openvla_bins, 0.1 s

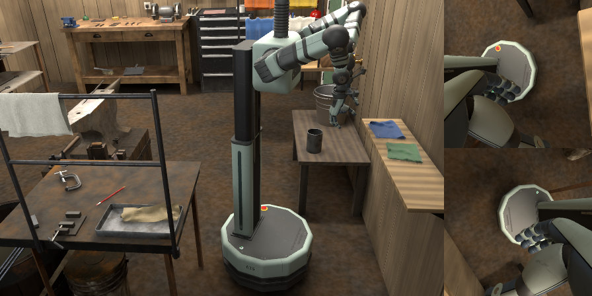R 535 -121 1657, 68 57 46, -72 64 28, 69, tips 13 -1 105, 17 80 105, 4 81 105, -11 82 102. L 592 -188 1775, 38 91 -15, 43 -32 -84, 70, tips 13 2 104, 17 -81 105, 3 -80 105, -11 -81 102. Base. Camera 1724, -4 -88 -47

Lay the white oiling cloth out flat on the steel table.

128 128 128 128 128 128 220 128 128 128 128 128 128 128 128 128 128 128 128 128 128 128 128 128 128 221 128 128 128 128 128 128 128 128 128 128 128 128 113 134 116
